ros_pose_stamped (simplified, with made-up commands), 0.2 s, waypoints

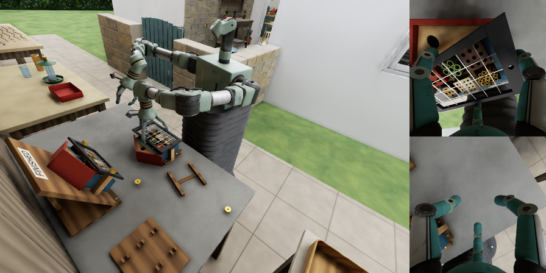R 496 -309 174, 46 -10 -88, -73 -61 -32, 70, tips 0 -43 147, 37 22 147, -37 22 147. L 458 -54 97, -1 9 -100, 18 -98 -9, 142, tips 0 77 148, 72 -41 145, -76 -44 143. Base. Camera 797 694 738, -56 -54 -63, -76 64 11
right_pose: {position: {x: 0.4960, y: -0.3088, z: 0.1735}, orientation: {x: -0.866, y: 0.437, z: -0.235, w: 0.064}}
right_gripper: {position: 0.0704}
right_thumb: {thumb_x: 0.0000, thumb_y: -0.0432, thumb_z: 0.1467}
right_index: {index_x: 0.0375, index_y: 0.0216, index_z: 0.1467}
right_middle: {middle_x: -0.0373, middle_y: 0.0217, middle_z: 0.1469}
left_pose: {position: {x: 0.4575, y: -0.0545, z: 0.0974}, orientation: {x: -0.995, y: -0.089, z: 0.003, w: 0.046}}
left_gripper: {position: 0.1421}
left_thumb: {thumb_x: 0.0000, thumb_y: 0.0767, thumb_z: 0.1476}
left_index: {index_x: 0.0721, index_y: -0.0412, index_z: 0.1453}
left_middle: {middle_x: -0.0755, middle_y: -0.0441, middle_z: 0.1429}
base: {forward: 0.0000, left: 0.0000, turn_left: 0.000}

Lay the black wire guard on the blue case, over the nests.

right_pose: {position: {x: 0.4960, y: -0.3084, z: 0.1736}, orientation: {x: -0.866, y: 0.437, z: -0.235, w: 0.063}}
right_gripper: {position: 0.0710}
right_thumb: {thumb_x: 0.0000, thumb_y: -0.0434, thumb_z: 0.1467}
right_index: {index_x: 0.0381, index_y: 0.0220, index_z: 0.1465}
right_middle: {middle_x: -0.0374, middle_y: 0.0218, middle_z: 0.1469}
left_pose: {position: {x: 0.4577, y: -0.0538, z: 0.0900}, orientation: {x: -0.995, y: -0.090, z: 0.003, w: 0.048}}
left_gripper: {position: 0.1338}
left_thumb: {thumb_x: -0.0020, thumb_y: 0.0730, thumb_z: 0.1487}
left_index: {index_x: 0.0439, index_y: -0.0360, index_z: 0.1515}
left_middle: {middle_x: -0.0462, middle_y: -0.0372, middle_z: 0.1509}
base: {forward: 0.0001, left: 0.0000, turn_left: 0.000}
